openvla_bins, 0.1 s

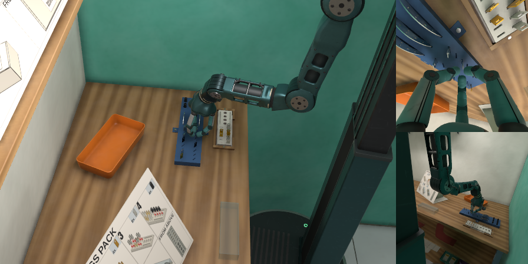R -10 0 1763, -23 81 54, 31 58 -75, 10, tips 0 -13 153, 11 7 152, -11 7 152. Base. Camera 1292, 6 -71 -70

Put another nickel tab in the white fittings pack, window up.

127 130 130 128 128 128 16 128 128 128 128 128 128 128 128 128 128 128 128
